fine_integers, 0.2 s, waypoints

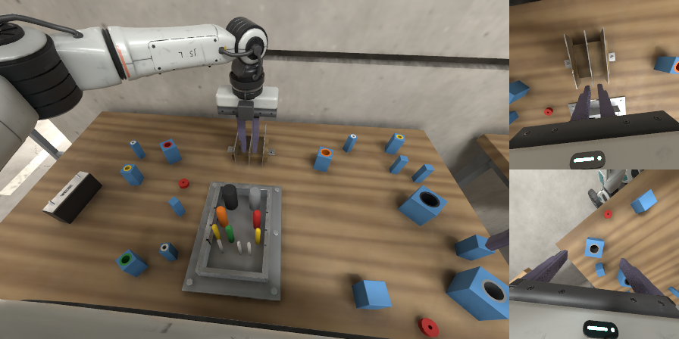R 247 -416 156, 0 0 -100, 71 70 0, 128. L 540 59 85, 0 0 -100, 0 -100 0, 18. Base. Head 5 52. Camera 145 7 486, 62 6 -78, 10 -100 0
24664,-41595,15598,12083,28985,19,12800,53999,5915,8488,31367,10,-54,1772,0,0,0,952,8990

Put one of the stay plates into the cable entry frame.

24685,-41586,15593,12084,28988,17,12800,53989,6015,6288,31366,147,-54,1772,-15,3,-1,947,8989
